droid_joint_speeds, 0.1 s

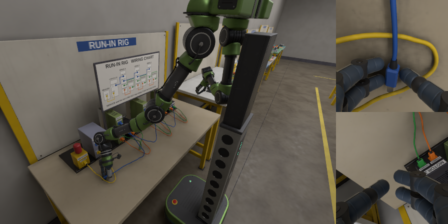R joints 42 -16 125 -20 -86 -100, 345 -448 243, 41 8 -91, 41 88 26, 6, tips 0 -12 146, 12 11 146, -12 11 147. L joints 38 22 42 -36 -85 -41, 392 558 19, 5 14 -99, -96 28 -1, 18, tips 0 18 146, 12 -18 147, -12 -16 147. Torso joints 818. Base. Camera -255 886 843, 50 -71 -50, -80 -60 5

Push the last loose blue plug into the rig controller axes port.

[0.00, 0.00, 0.00, 0.00, 0.00, 0.00, 0.95, 0.000, 0.000, 0.000, 0.000, 0.000, 0.000, 0.000, 0.000, 0.000, -0.02, -0.01, 0.01, -0.03, -0.01, 0.04, 0.95, 0.000, -0.014, 0.002, 0.000, 0.012, -0.001, 0.000, 0.016, 0.000, 0.000, 0.000, 0.000, 0.00]
